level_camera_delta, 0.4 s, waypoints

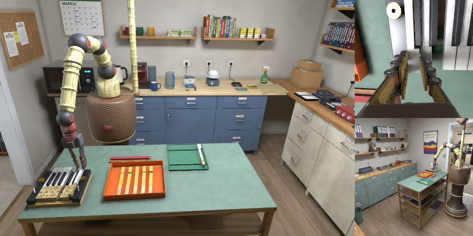R -509 774 1028, 13 99 -3, -99 13 -8, 21. Base. Camera 853, 1 42 91, 100 -2 0

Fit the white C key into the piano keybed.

R500504500499499509491 B500500500
